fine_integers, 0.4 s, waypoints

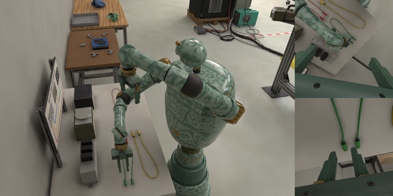R 503 -18 67, 20 42 -88, -90 43 0, 30. L 406 -71 497, 0 0 -100, 0 100 0, 110. Base. Camera 886 718 1180, -47 -64 -61, -80 59 0
50263,-1785,6728,-14432,22895,3607,2956,40575,-7063,49740,-1,-31411,-13,11000,0,0,0

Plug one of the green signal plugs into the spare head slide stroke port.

51604,-96,5266,-14676,22430,3859,2956,40553,-7081,49741,-1,-31412,-3,11000,5,12,-1
